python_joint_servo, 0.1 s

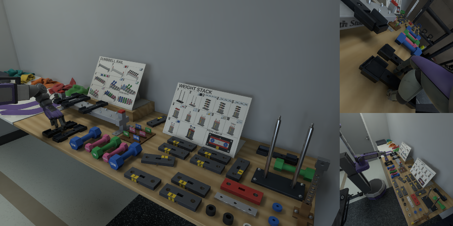R joints -16 75 61 -34 -90 115, 560 34 21, 0 0 -100, -8 -100 0, 49, tips 15 15 122, 24 79 123, 6 80 123, -9 31 78, -18 32 70. Torso joints 621. Base. Camera -146 -1029 630, 81 42 -41, 47 -88 2
arm.servo_j([-0.280, 1.312, 0.061, -0.596, -1.566, 2.010])
arm.gripper.move(0.049)
arm.move_thumb(0.015, 0.015, 0.122)
arm.move_index(0.024, 0.079, 0.123)
arm.move_middle(0.006, 0.080, 0.123)
arm.move_ring(-0.009, 0.031, 0.078)
arm.move_little(-0.018, 0.032, 0.070)
torso.move(0.621)
base.move(0.000, 0.000, 0.000)

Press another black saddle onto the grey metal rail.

arm.servo_j([-0.279, 1.310, 0.061, -0.596, -1.564, 2.010])
arm.move_index(0.023, 0.078, 0.123)
arm.move_ring(-0.009, 0.031, 0.077)
arm.move_little(-0.018, 0.033, 0.070)
